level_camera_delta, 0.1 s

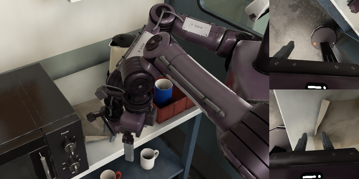R -94 838 731, -17 98 10, -53 -17 83, 39. L 10 574 486, 1 100 0, 32 0 95, 110. Camera 866, 0 64 77, 100 -1 0

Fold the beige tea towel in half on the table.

R501484501496499497503 L500500500500500500500
